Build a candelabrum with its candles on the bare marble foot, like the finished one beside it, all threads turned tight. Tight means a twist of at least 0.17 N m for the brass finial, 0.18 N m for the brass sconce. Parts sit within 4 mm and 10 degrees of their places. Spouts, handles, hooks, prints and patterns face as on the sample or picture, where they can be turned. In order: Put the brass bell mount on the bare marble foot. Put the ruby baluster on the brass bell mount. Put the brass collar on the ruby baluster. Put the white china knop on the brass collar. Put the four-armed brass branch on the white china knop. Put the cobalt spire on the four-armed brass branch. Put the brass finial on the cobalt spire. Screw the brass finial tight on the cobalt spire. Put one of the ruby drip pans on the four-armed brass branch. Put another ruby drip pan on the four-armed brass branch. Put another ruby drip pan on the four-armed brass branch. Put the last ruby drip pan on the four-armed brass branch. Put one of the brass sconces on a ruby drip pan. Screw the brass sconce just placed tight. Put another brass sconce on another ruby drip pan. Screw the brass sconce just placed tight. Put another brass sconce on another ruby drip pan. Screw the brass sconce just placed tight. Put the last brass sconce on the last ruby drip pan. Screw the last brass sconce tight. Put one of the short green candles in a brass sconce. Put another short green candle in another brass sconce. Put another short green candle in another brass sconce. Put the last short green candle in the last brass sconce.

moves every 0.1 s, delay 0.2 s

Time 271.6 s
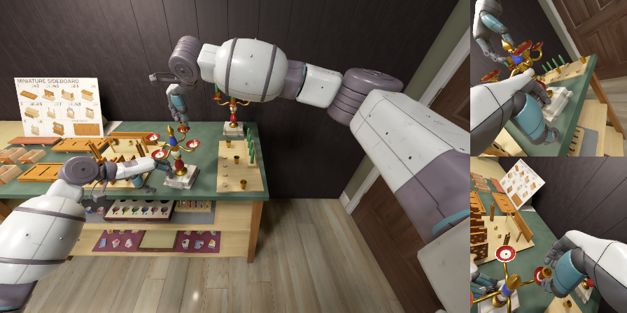C539 R450580401500600500447500585033t520531653i533585654m509585654e576541353 L429629367526593526431536437061t522483653i530401655m505401654e383623233 E476540

R501502502
R511501507
R525501512
R539506514499501500500e532501493
R547514510499502500500e540503490
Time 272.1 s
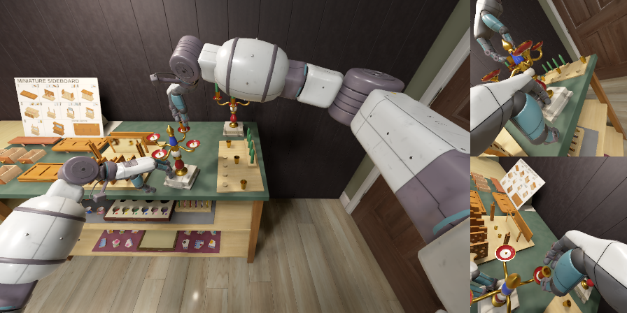C539 R451580401500600500447500585031t521532653i534583655m509584654e578541353 L429629367526593526431536437061t522483653i530401655m506401654e383623233 E476540

R547524504500503500500e542508488
R544533497500504500500e542513486 Lm500510500
R541538493499504499500
R540539492499504499500
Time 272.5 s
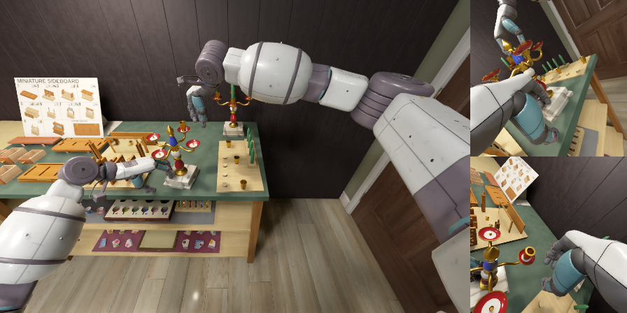C539 R469584405500600500449500586031t521532653i534583655m509584654e592542349 L429629367526593526431536437061t522483653i530401655m506401654e383623233 E476540

R539542494499504500500
R538542497500503500500
R537541503500502500500e530510483
R534539506
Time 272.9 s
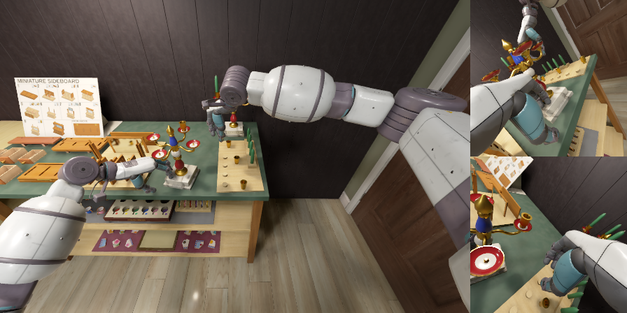C539 R486600401500600500454500589031t521532653i534583655m509584654e608549342 L429629367526593526431536437061t522483653i530401655m506401654e383623233 E476540

R529533508499501499500
R522527508
R511515507
R504507504500500500500
